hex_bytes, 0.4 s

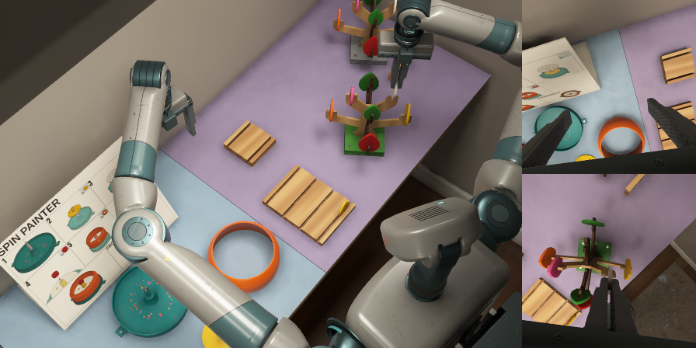R 319 1363 1093, 0 100 -1, 100 0 -9, 5. L -259 1329 881, 0 100 0, 75 0 67, 128. Camera 1636, -2 86 51, 100 3 0

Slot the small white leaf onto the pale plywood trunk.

7FE80D808800800800FFF801801800800800800000
